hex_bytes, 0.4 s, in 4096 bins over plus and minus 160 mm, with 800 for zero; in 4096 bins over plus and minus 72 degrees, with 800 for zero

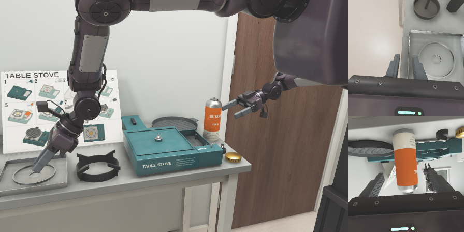R 250 357 1121, -87 38 -31, 33 0 -94, 96. L -349 387 677, -61 77 -20, -32 0 95, 26. Base. Camera 476, 1 33 95, 100 -4 0

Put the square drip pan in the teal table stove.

8008008008008008002097E9814862800800800C30800800800
